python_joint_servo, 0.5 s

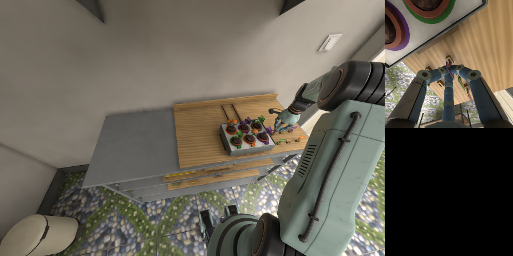R joints 40 37 85 8 51 15, 414 -367 72, 0 0 -100, 50 -87 0, 0, tips 0 -6 147, 8 5 147, -7 4 146. Torso joints 247. Base. Camera 48 198 668, 60 -10 -79, -16 -99 0
arm.servo_j([0.704, 0.644, 1.492, 0.136, 0.889, 0.264])
arm.gripper.move(0.000)
arm.move_thumb(0.000, -0.006, 0.147)
arm.move_index(0.008, 0.005, 0.147)
arm.move_middle(-0.007, 0.004, 0.146)
torso.move(0.247)
base.move(0.000, 0.000, 0.000)

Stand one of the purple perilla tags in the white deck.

arm.servo_j([0.707, 0.621, 1.482, 0.132, 0.923, 0.268])
arm.move_thumb(0.000, 0.005, 0.141)
arm.move_index(-0.007, -0.006, 0.137)
arm.move_middle(0.007, -0.003, 0.138)
